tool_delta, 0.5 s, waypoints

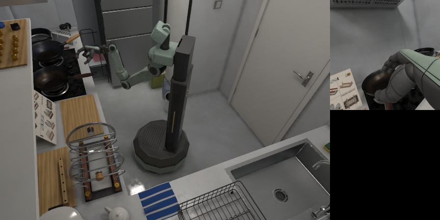R -599 1102 1546, -58 52 -63, -81 -29 51, 66, tips 19 14 149, 31 99 150, 8 98 150, -14 48 80. Base. Camera 2198, 4 73 68, 100 -6 0

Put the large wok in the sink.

R501500503500500500500 B512499472
